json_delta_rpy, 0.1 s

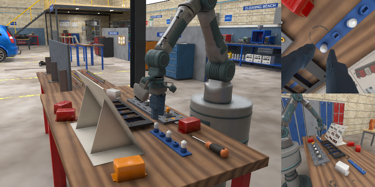R 519 88 945, 0 -1 -100, 90 44 -1, 31. Base. Camera 1073 883 1301, -50 -83 -25, -86 51 1

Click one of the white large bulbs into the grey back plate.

{}
